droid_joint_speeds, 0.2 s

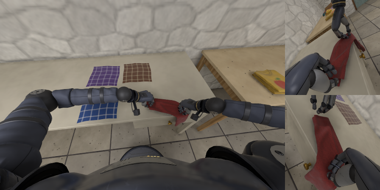R joints 56 85 -93 130 42 -38 36, 361 -290 818, -9 -5 -99, 87 48 -11, 3, tips 15 38 124, 21 57 125, 4 56 125, -12 53 122, -28 55 110. L joints 67 28 -95 111 48 -39 24, 418 -72 851, 5 -15 -99, -33 93 -15, 9, tips 15 -35 124, 21 -59 125, 4 -59 125, -12 -60 122, -28 -61 109. Torso joints 693. Base. Head -5 55. Camera 122 -6 1393, 57 -5 -82, -9 -100 0

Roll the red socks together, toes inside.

[0.00, 0.00, 0.00, 0.01, -0.01, -0.01, 0.01, 0.96, 0.000, 0.000, 0.000, 0.000, 0.000, 0.000, 0.000, 0.000, 0.000, 0.000, 0.000, 0.000, 0.000, 0.000, 0.000, 0.26, -0.64, -0.09, -0.61, 0.58, -0.43, -0.16, 0.93, 0.000, -0.003, 0.000, 0.000, 0.007, -0.002, 0.000, 0.000, 0.000, 0.000, 0.009, 0.000, 0.000, 0.000, 0.000, 0.000, 0.000, 0.000, 0.00, 0.00, 0.00]
